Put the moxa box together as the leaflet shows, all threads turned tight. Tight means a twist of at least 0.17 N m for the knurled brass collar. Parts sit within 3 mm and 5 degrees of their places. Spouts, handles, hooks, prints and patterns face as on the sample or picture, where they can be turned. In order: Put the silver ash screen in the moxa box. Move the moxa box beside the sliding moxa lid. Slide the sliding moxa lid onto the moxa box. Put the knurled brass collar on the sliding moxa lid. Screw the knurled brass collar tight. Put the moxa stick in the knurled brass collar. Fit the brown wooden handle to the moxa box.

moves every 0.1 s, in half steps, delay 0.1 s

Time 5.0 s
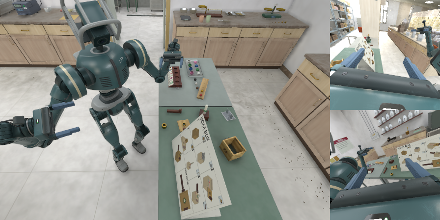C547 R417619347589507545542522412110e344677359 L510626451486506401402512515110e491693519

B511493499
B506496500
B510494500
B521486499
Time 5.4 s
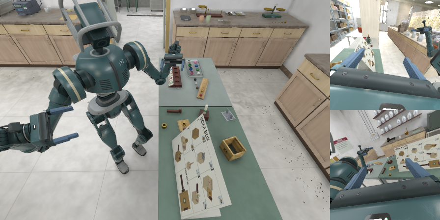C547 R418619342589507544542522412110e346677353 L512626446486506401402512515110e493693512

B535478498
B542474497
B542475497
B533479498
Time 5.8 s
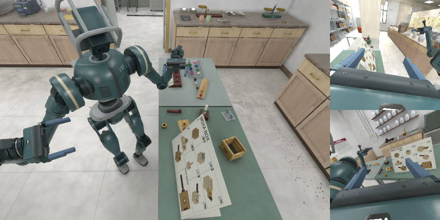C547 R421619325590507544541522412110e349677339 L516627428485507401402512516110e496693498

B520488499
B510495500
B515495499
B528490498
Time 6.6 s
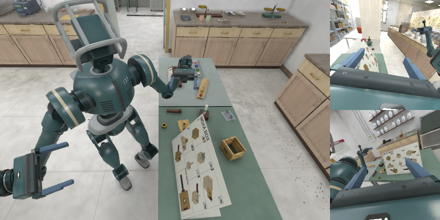C547 R430619300590507543541522411110e357677315 L525627403484507401402512516110e506693472

B511497500
B516498499
B531496498
B543494498
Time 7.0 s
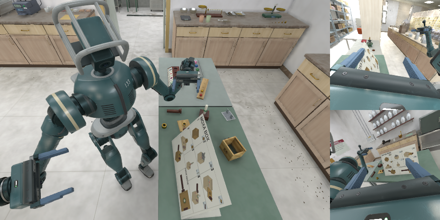C547 R433619296590507543541521411110e361677307 L529626398484506401402512517110e510693464

B544494498
B534495498
B516497499
hold
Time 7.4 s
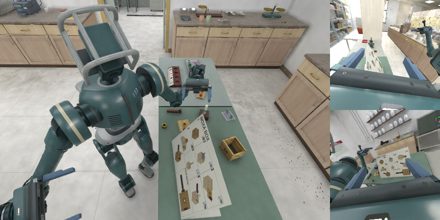C547 R443619281590507542540522411110e370677294 L539627382483507402402512517110e521693450

hold
hold
hold
hold
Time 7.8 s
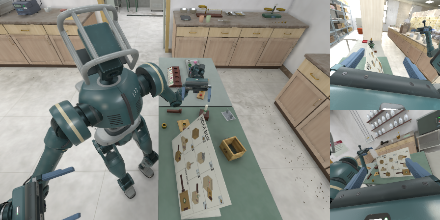C547 R442619282590507542540522411110e371677294 L539626383484506402402512517110e521693450

hold
L510510507504500501460
L523522514510498501460
L537536525516498504460
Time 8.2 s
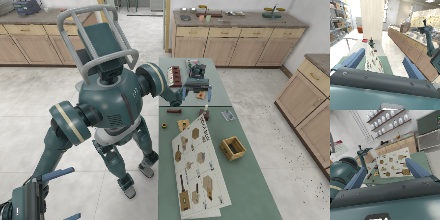C547 R442619281590507542540522411110e371677294 L540628384484508402402511517103e521693450

L547548532520498505460
L560560538526496505460
L570568543530494504460
L573572548531494505460e501470551
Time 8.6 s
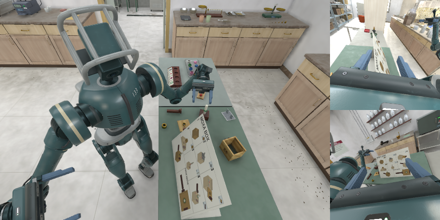C547 R442619281590507542540522411110e371677294 L551638391485523404401505516067e521691455

L574572550531494505466e500462561
L573572551531492505500e500454566
L573570548531490505500e503450561
L573572548531490505500e509456545
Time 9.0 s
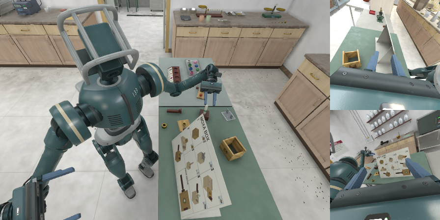C547 R442619281590507542540522411110e371677294 L566653401489543410401498512031e521683467

L574570550530490504500
L574570550530490504500
L573570548530490504500
L573570551531488502500
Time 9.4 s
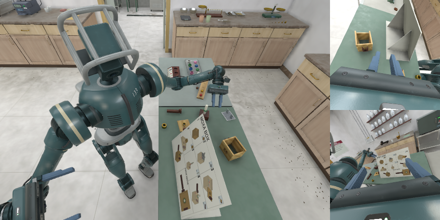C547 R442619281590507542540522411110e371678294 L582668411493561421400493504028e524675474

L573570551530486501500
L574568550530486501500
L574570550530486501500
L574568550528486499500
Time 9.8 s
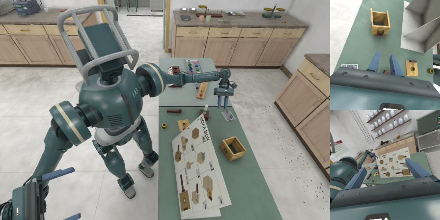C547 R442619281590507542540522411110e371678294 L598683422498576435401492493028e529667476

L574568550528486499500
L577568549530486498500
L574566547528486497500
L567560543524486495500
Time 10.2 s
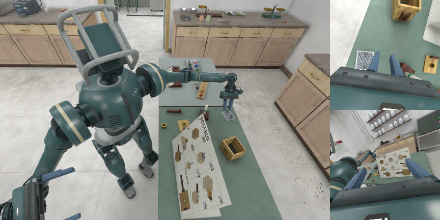C547 R442619281590507542540522411110e371677294 L613697433504588453402494482028e537659475

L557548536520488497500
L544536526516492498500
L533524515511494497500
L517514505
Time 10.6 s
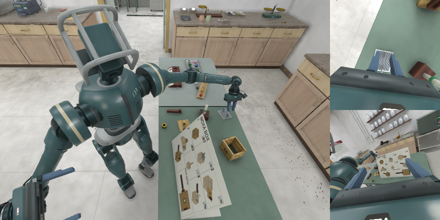C547 R442619281590507542540522411110e371677294 L624706441508593465403499474028e544655468

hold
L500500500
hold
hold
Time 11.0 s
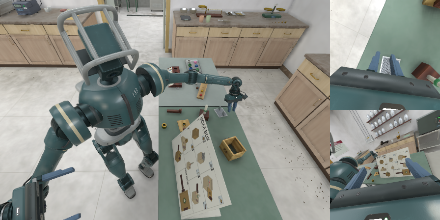C547 R442619281590507542540522411110e371677294 L625707441509594467404500473028e545655467

hold
L497492503
L489484509
L473472519501498501500e477488536
L462470528e464490546
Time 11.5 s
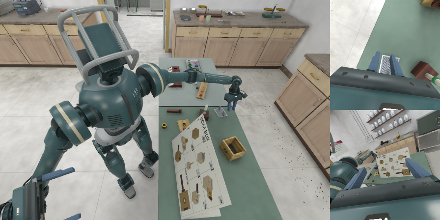C547 R442619281590507542540522411110e371677294 L624705442510594467404500473028e544654468

L455492532500498500500
L455522529500498500500
L468534522
L482524513500498500500
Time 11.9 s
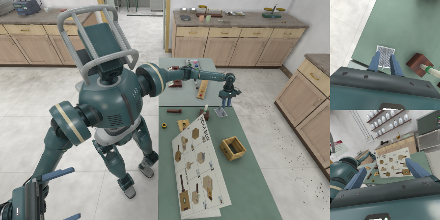C547 R442619282590507542540522411110e371677294 L615705448510594467404500472028e536655477

L493512504
hold
hold
hold
hold
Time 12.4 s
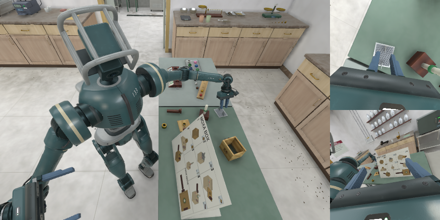C547 R442619281590507542540522411110e371677294 L614708449510594467404500471028e533657478

L501508496
L504518490
L505530483500502500500
L505538480
L504540482
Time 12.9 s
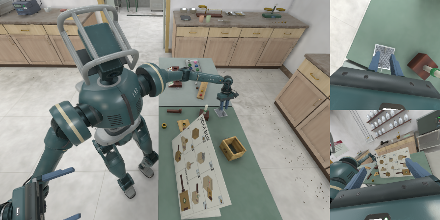C547 R442619281590507542540522411110e371677294 L614711447510594467404500471028e534658477

L505536486
L504528487
L503522491
L501514496
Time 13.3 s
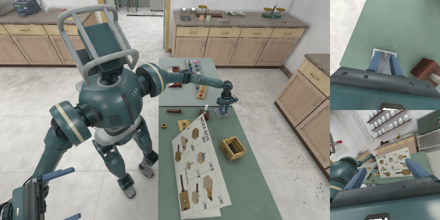C547 R442619281590507542540522411110e371677294 L615718444510594467404500472028e536661474

hold
hold
L500498500500500500472
hold
